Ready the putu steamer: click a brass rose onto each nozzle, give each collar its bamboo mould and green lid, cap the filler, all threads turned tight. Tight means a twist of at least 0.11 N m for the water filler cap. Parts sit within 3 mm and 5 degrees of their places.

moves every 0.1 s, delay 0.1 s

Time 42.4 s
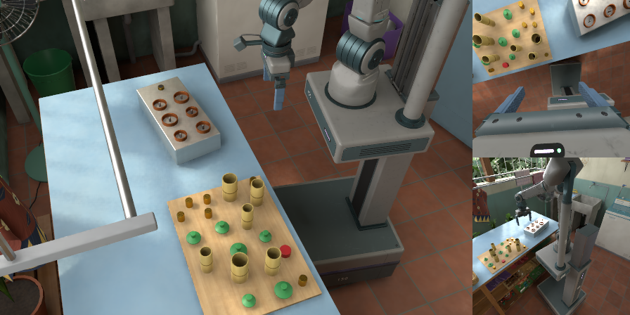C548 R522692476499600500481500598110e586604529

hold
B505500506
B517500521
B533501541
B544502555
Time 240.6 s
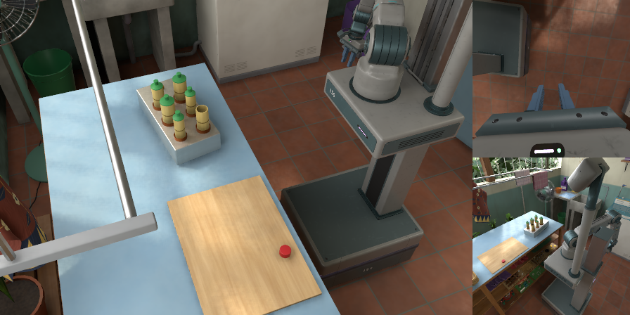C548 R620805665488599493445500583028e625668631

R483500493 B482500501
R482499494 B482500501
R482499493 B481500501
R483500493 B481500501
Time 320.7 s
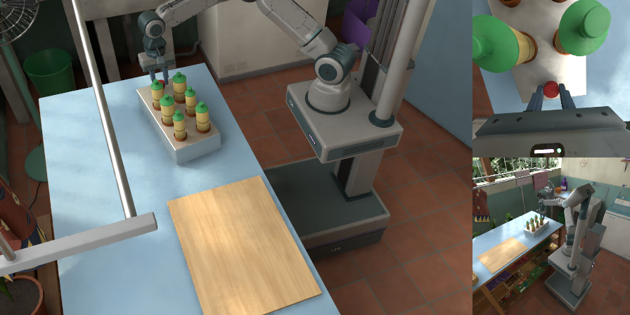C548 R432756562500600500410500456031e510682600

R500503500500513500500
R500502500500528499500e500497496
R500502500501543499500
R500502500501553499500
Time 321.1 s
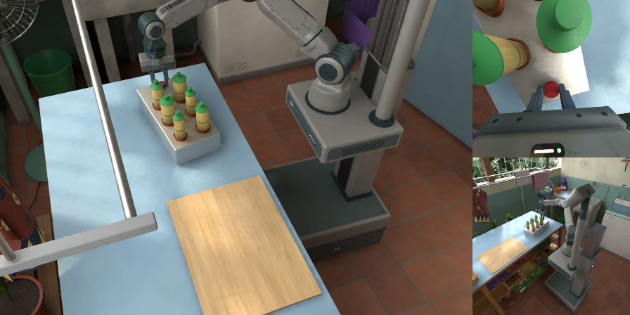C548 R432756562500600500402500480031e510681599

R500502500501557499500e502491488
R501502500500558499500
R501502500500559498500
R501502500500559498500
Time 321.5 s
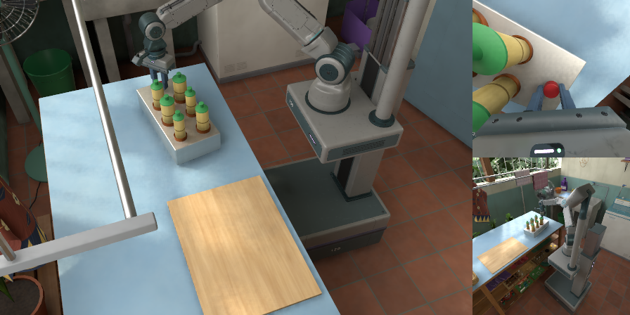C548 R432756562499600500417499556031e511677595

R501502500500559498500
R501502499500559498500e501494487
R501502499500559498500
R501502499500559498500
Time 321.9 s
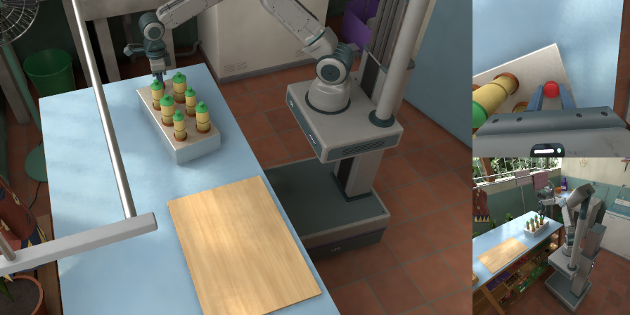C548 R432756563499600500485500599031e512673588

R501502499500559499500
R501502499500559499500
R501502498500558499500e501497487
R501502498500558499500
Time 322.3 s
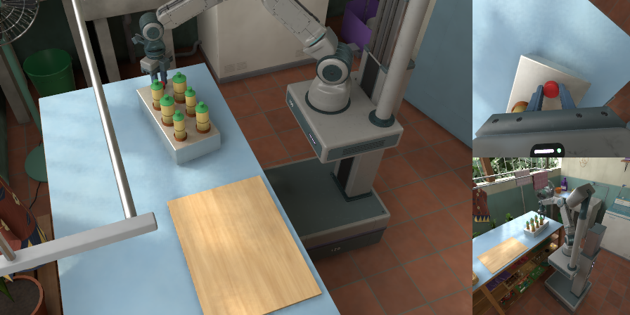C548 R432756563499600500562500578031e513670582

R501502498500559499500
R501502498500559498500
R501502498500559498500
R501502498500557498500e499498487
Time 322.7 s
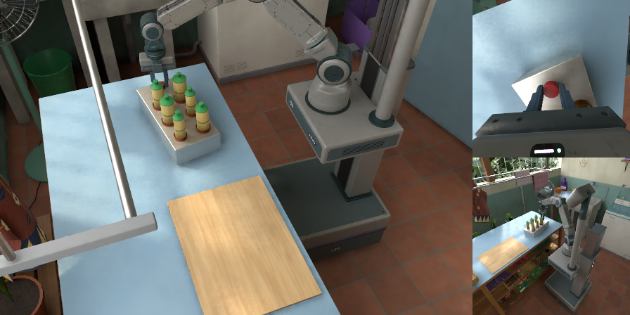C548 R432756563499600500600501508031e514669576

R500502498500550499500
R500502498500539499500
R500502498500523499500
hold
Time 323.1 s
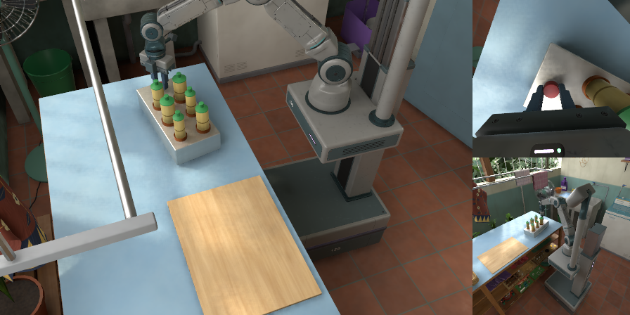C548 R432756563499600500585501447031e514668571

hold
hold
R500502498499500499514
hold
hold
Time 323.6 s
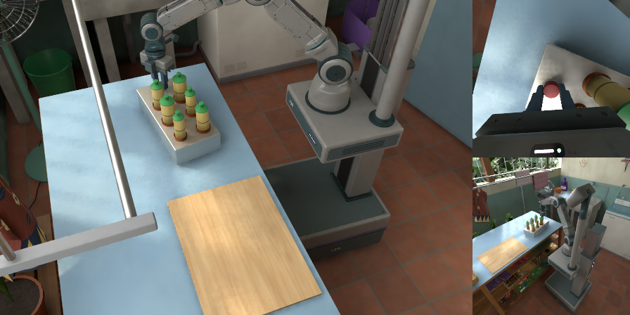C548 R432757563499600500583501445039e514668570

hold
R500499501500493500500
R500500500500480500500
R500500500500464500500
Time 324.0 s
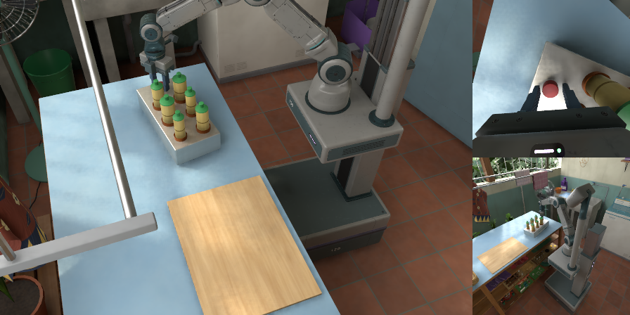C548 R432757562500600500585500447045e514668571

R500500500500452501500
R500500500499445501500e500503517
R501499501499442501500
R500500501499442500500
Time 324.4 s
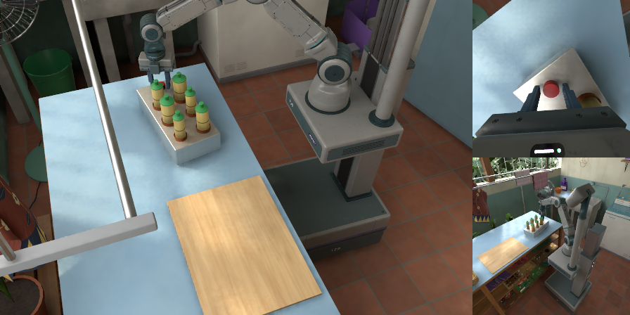C548 R432757562500600500600500506045e513669575

R500499500500442500500
R500500499500442501500e498505516
R500500500499442501500
R500500501499442501500
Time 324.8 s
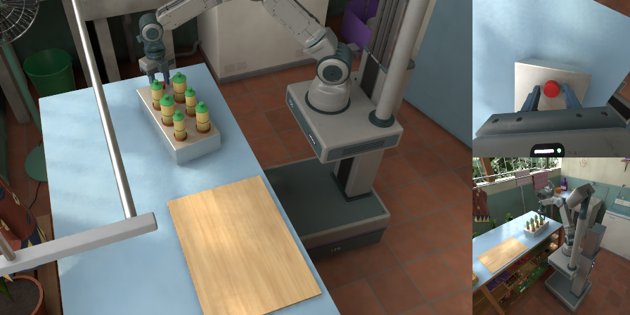C548 R432757562500600500563500577045e513670581

R500500500500442501500
R501500499500442501500e498508515
R500500500500442500500
R500499501500442500500
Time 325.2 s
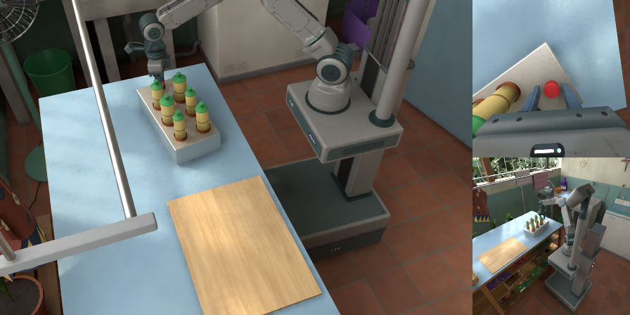C548 R432757562500600500486500599045e512673587

R500499500499442501500
R500500500499442501500e497509516
R500500501500442501500
R500500500500442501500
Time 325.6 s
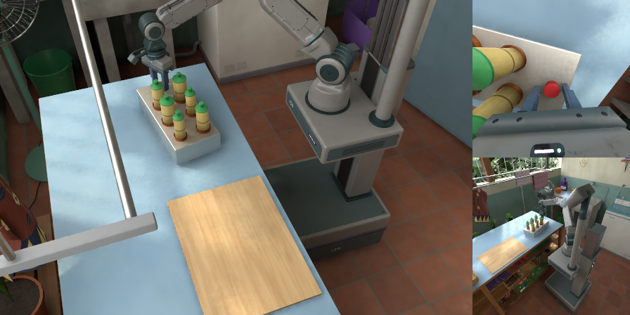C548 R432757562500600500418500558045e511677594

R501500499500442501500e497512514
R500500500500447500500
R500500501500456500500
R500499500500470500500
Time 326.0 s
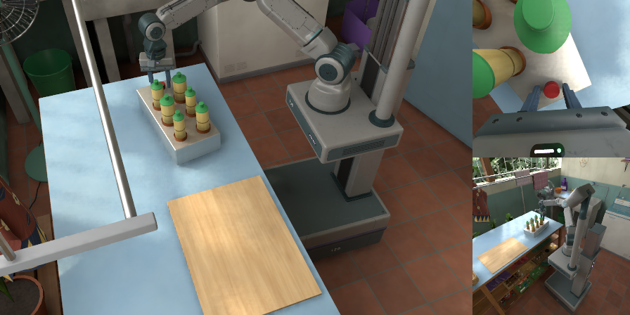C548 R432757562500600500402500481045e510681599

R500500500499486500500
R500500500500496500500
R500500500
R500500499500500500460
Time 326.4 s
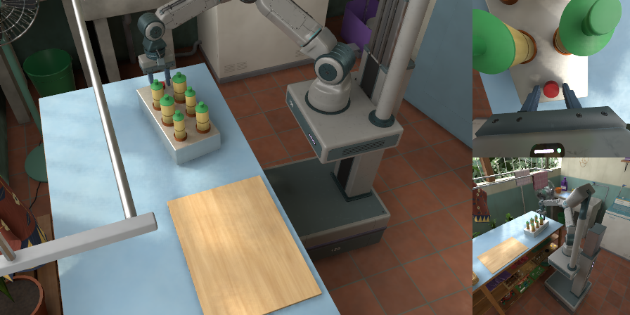C548 R432757563500600500410500456045e509683600

R500500500500500500460
R500500500500500500463
hold
R500500500500508500500
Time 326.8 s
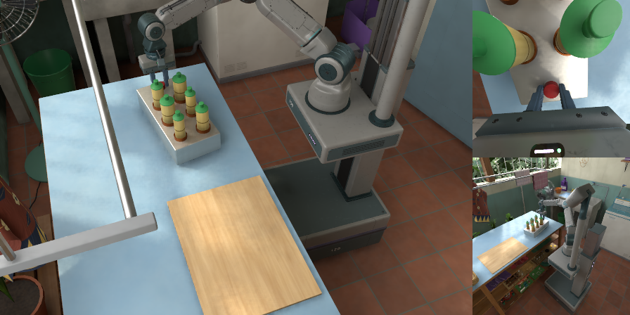C548 R432757562500600500411500455031e509682600

R500500500500521500500
R500500500500536500500e502494494
R500500500500548499500
R500500500500555499500
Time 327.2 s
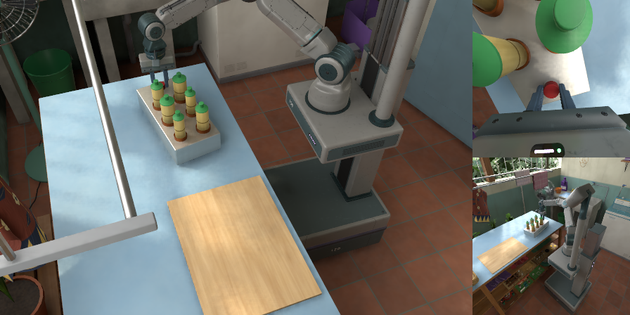C548 R432757562500600500402500481031e510681599

R501500500501557499500
R501500500501558499500e502490487
R501500500501558498500
R501500500500558498500
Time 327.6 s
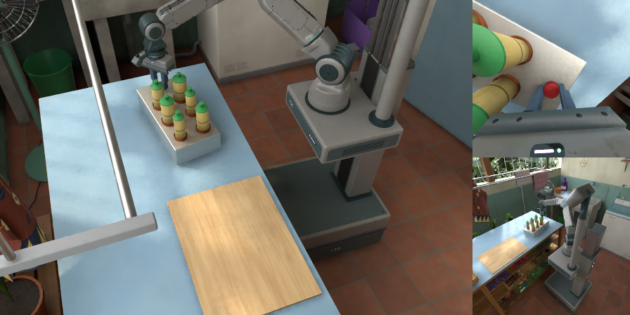C548 R432757562499600500417499556031e511676593

R501500500500558498500
R501500500500558499500e501493487
R501500499500558498500
R502500499500558499500
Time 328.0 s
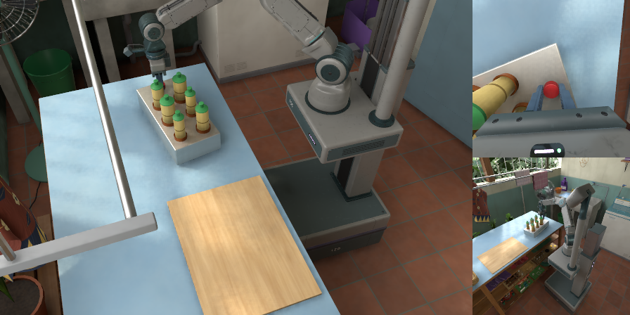C548 R431757563499600500485500599031e512673588

R502500499500558499500
R501500499500558499500e501496486
R501500498500558498500
R501500498500558499500
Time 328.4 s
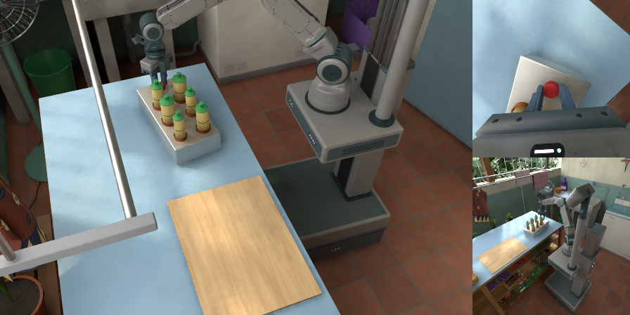C548 R432757563499600500562500578031e513670581

R501500498501558499500
R501500498501558499500e500497486
R501500497500558498500
R501500497500553498500
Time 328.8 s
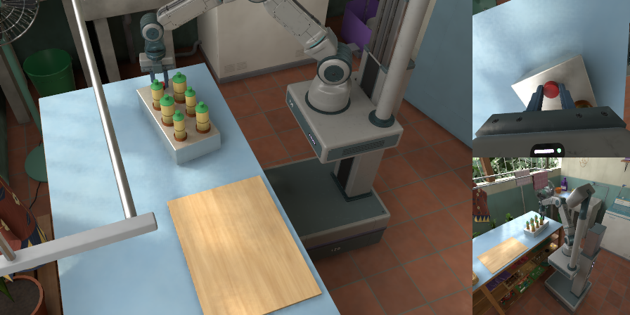C548 R432757563499600500600501508031e514669575

R500500497500544499500
R500500497500530499500
R500500497500514499500
hold
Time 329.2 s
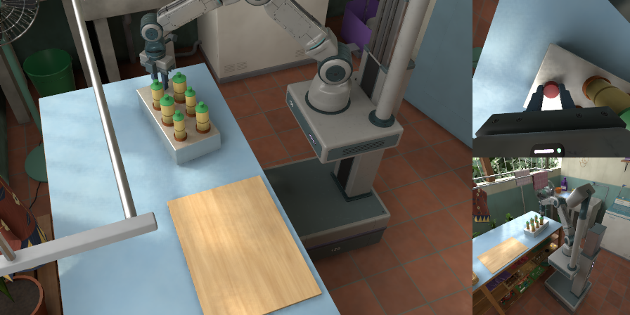C548 R432757563499600500585501447031e514668571

R500500497499500500500
hold
hold
R500500497499499499514
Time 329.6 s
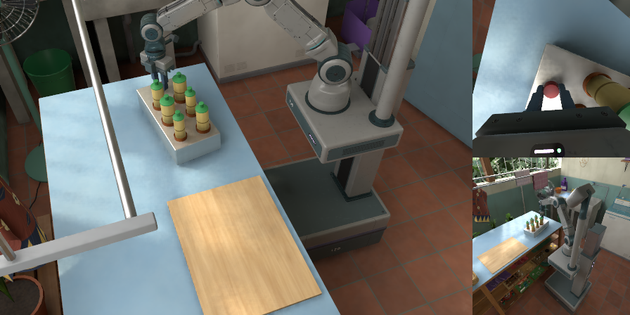C548 R432757563499600501583501444031e514668570

R500500498
hold
hold
R500500500500492500500
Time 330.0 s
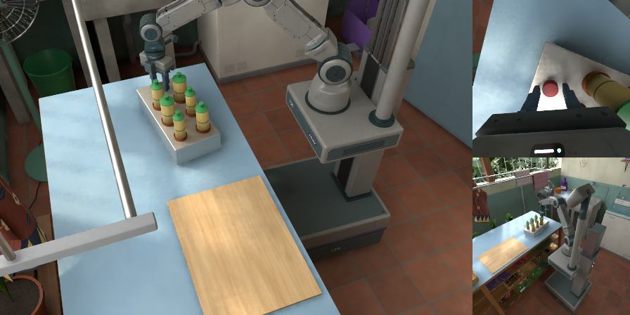C548 R432757562500600500583500444045e514668570

R500500500500479501500
R500500500500464501500
R500500501499452500500e499503515
R500500500499445500500
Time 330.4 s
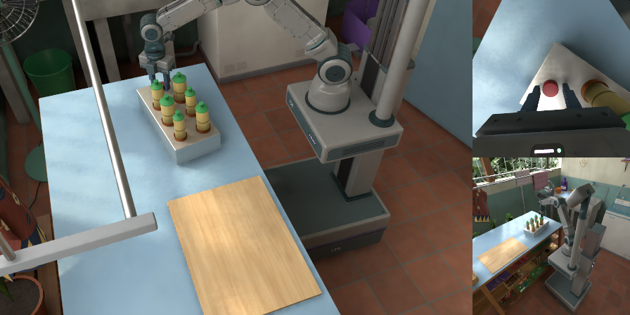C548 R432757562500600500595500469045e514668572

R500500501499443501500
R500499500500442501500
R500499500500442501500e498505517
R500500500500442500500
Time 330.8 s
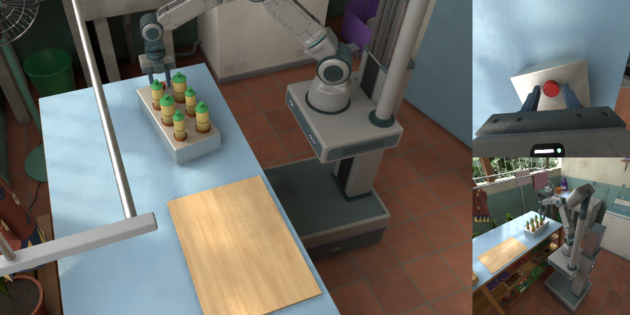C548 R432757562500600500589500545045e513669578

R500500501499442500500
R500500500499442501500
R500499500499442501500
R501500500500442501500e498508516
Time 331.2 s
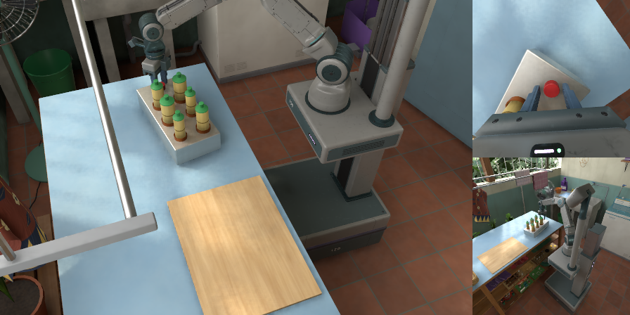C548 R432757562500600500527500596045e512672584

R500500500500442501500
R500500500500442501500
R500499500500442500500
R500500499500442500500e496510515
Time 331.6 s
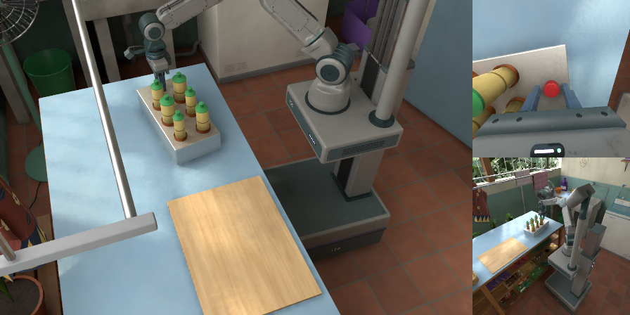C548 R432757563499600500448500586045e512675591

R500500500499442500500
R500500501499442501500
R500500500499442501500
R500500499500447501500e498511512
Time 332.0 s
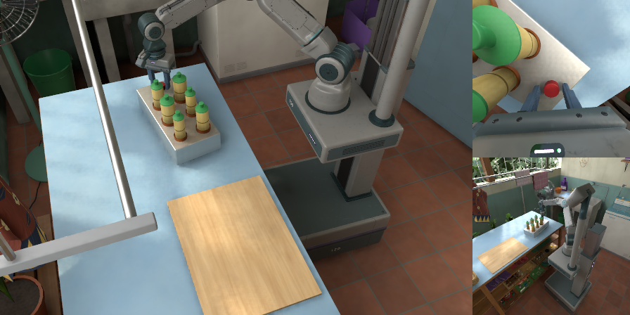C548 R432757563500600500402500520045e510679596

R500500500500456501500
R500500500500470500500
R501500500500485500500
R500500500
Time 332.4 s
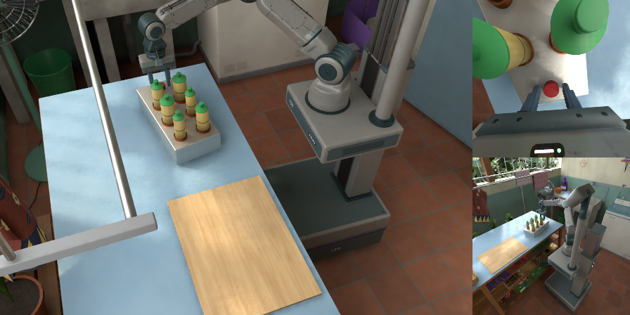C548 R432757562500600500409500459045e509682600

hold
R500499500500501500460
R500500500500501500460
R500500500500500500469
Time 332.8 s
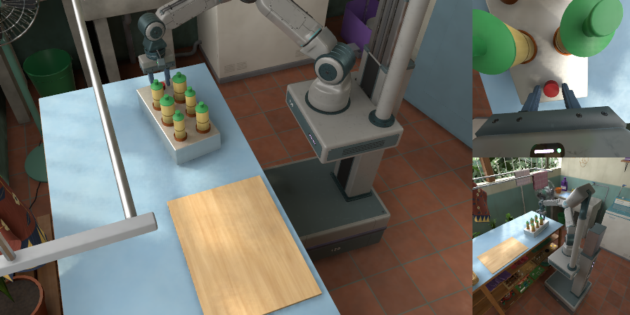C548 R432757562500600500410500456031e509683600

hold
R500500500500507500500
R500500500500521500500
R500500500500536499500
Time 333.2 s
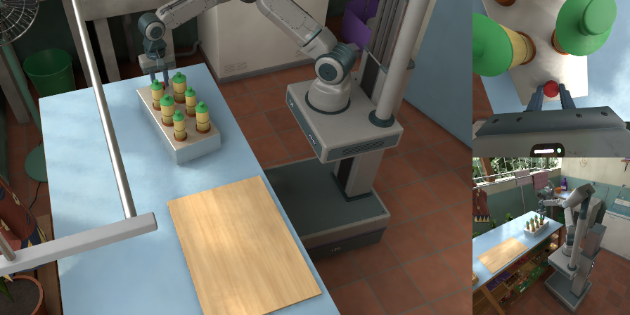C548 R432757562500600500408500462031e509682600

R500500500500548499500e502492491
R500500500501555499500
R501500500501557499500
R501500500500558499500e502491487
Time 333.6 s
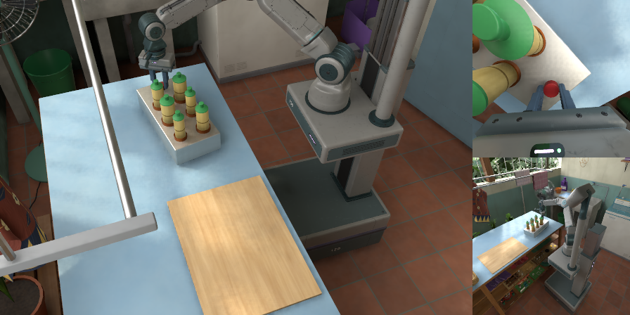C548 R432757562499600500404499529031e511679597

R501500500500558498500
R501500499500558498500
R501500499500558498500
R501500499500558499500e501493487
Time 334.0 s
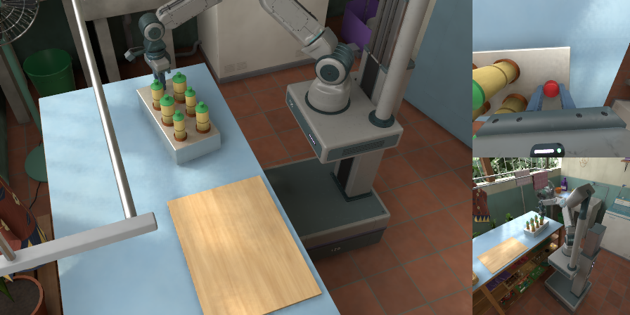C548 R432757563499600500456500590031e512675591

R501500499500558499500
R501500499500558499500
R501500498500558499500
R501500498500558499500e501496486
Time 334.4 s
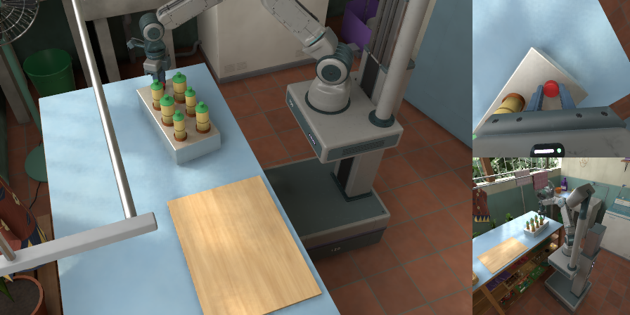C548 R432757563499600500536500593031e513671585

R501500498500557499500
R501500498500557498500
R501500498500558498500
R501500498500558499500
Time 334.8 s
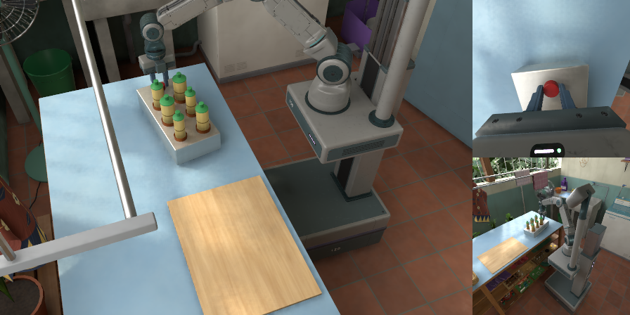C548 R432757563499600500592501538031e513670579

R501500498501558499500e500497486
R501500498500553498500
R500500498500544499500
R500500498500535499500
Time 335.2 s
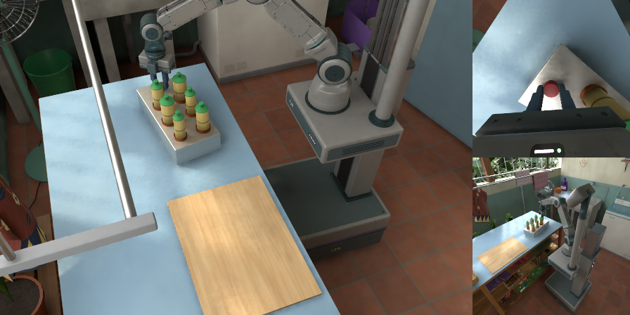C548 R432757563499600500593501463031e514668573

R500500498500527499500
R500500498500518499500
R500500499500510500500
hold
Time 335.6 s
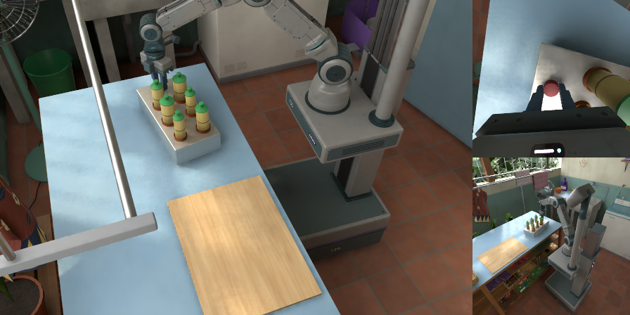C548 R432757562500600501576500435031e514668569

R501500500499501500500
hold
hold
R501500499500508499500
R501500499500515499500
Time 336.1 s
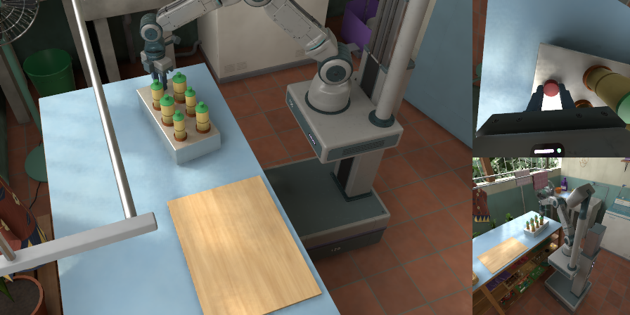C548 R432757562499600500575501433031e514668569

R501500499500513499500
hold
hold
R501500500500501500520
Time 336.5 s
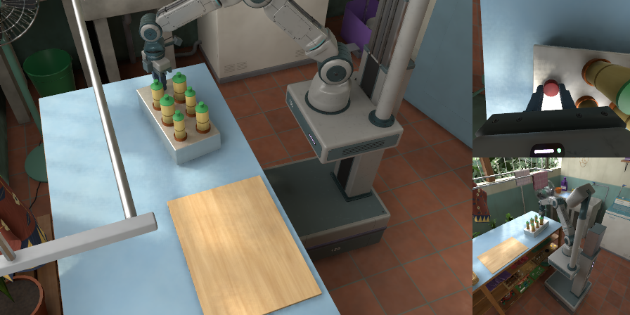C548 R432757562500600500565500424031e514668568

hold
hold
hold
R500498500
R501487500
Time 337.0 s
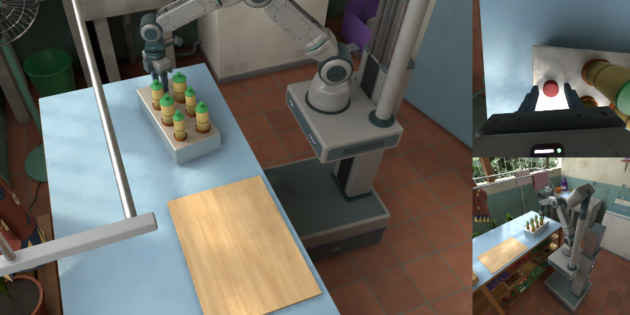C548 R432757562500600500564500423051e514668568

R501472502500500500529
R504457506
R508450511e516485508
R513448517
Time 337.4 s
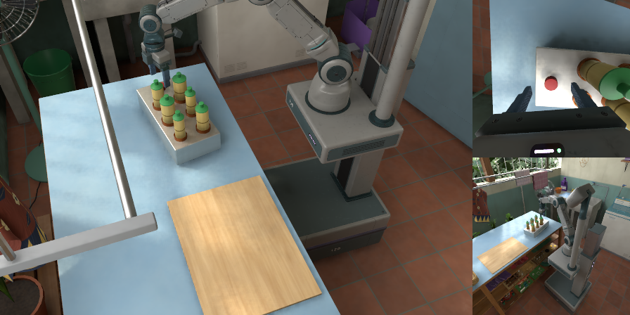C548 R433747563500600500564500423080e517665568

R517451523
R521455528
R522460530
R520469527
